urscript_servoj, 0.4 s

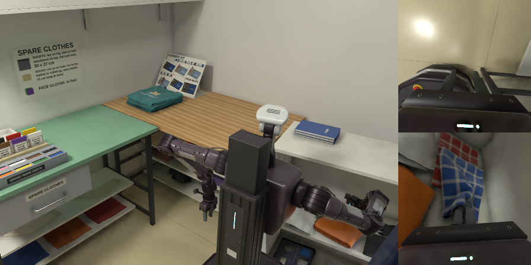R joints 52 41 -51 55 -63 17 -23, 626 -211 466, 27 71 -65, 83 17 53, 5. L joints 63 110 -120 136 -39 -29 10, 146 360 401, 0 0 -100, 100 0 0, 41. Torso joints 350. Base. Camera -1071 -521 1661, 71 56 -43, 63 -78 2
servoj([0.8994, 0.7074, -0.8927, 0.9587, -1.1052, 0.2941, -0.4067]) # right
rq_move(244) # right
servoj([1.0909, 1.9134, -2.0987, 2.3739, -0.6755, -0.5066, 0.1682]) # left
rq_move(161) # left
set_torso([0.350])
set_base([0.000, 0.000, 0.0000])

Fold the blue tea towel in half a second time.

servoj([0.8784, 0.7242, -0.8813, 0.9910, -1.1012, 0.2919, -0.3980]) # right
rq_move(245) # right
